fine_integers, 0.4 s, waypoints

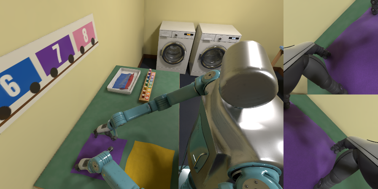R 650 -86 14, 3 0 -100, 100 -6 3, 96, tips 14 -12 123, 21 105 124, 4 106 125. L 661 113 15, 3 0 -100, -100 6 -3, 96, tips 15 12 123, 22 -105 124, 4 -106 125. Base. Camera 351 372 818, 10 -74 -66, -99 -14 1
64959,-8649,1375,22683,21438,394,9600,1447,-1207,12284,2119,10547,12415,388,10589,12537,66090,11252,1528,-21406,22702,-400,9600,1488,1193,12292,2153,-10546,12433,402,-10613,12546,0,0,0

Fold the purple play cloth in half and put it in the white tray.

65163,-8686,1157,22546,21483,296,8595,1529,-806,12387,2121,10266,12518,388,10279,12537,66430,11237,1339,-21430,22579,-591,9600,1486,902,12398,2151,-10294,12550,402,-10280,12545,-2,14,-3
